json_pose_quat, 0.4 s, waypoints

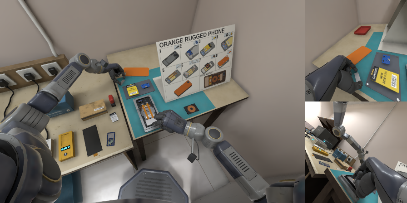R 358 24 47, 24 70 -67, 22 63 75, 0, tips 21 44 80, 18 48 125, 6 43 74, -10 40 66, -22 39 60. L 618 243 28, -12 -41 -91, -96 29 -1, 19, tips 15 -23 124, 15 -71 125, 7 -44 72, -10 -40 66, -21 -39 59. Base. Head 6 56. Camera 104 8 603, 55 6 -83, 11 -99 0
{"right": {"position": [0.358, 0.024, 0.047], "rotation": [0.068, 0.152, 0.900, 0.402], "gripper": 0.000, "thumb": [0.021, 0.044, 0.080], "index": [0.018, 0.048, 0.125], "middle": [0.006, 0.043, 0.074], "ring": [-0.010, 0.040, 0.066], "little": [-0.022, 0.039, 0.060]}, "left": {"position": [0.618, 0.243, 0.028], "rotation": [0.172, 0.583, -0.783, 0.132], "gripper": 0.019, "thumb": [0.015, -0.023, 0.124], "index": [0.015, -0.071, 0.125], "middle": [0.007, -0.044, 0.072], "ring": [-0.010, -0.040, 0.066], "little": [-0.021, -0.039, 0.059]}, "base": [0.000, 0.000, 0.000], "head": [0.106, 0.979]}

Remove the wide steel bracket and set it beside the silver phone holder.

{"right": {"thumb": [0.021, 0.044, 0.081], "index": [0.017, 0.048, 0.124], "middle": [0.006, 0.043, 0.075]}, "left": {"position": [0.618, 0.244, 0.030], "gripper": 0.020, "index": [0.015, -0.071, 0.126], "middle": [0.007, -0.044, 0.075], "ring": [-0.010, -0.041, 0.066], "little": [-0.021, -0.039, 0.060]}, "head": [0.103, 0.977]}
